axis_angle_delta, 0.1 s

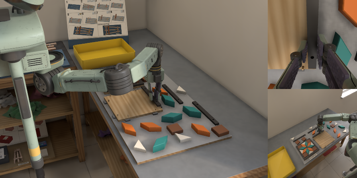R 705 -24 56, 0 -1 -100, 100 1 0, 18. Base. Camera 121 -1293 886, 31 81 -49, 93 -36 -1

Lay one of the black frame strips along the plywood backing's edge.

position: 0.0 0.0 0.1; rotation: -0.44 0.90 0.02 0.3; gripper: 3.3
base: 0.0 0.0 0.0
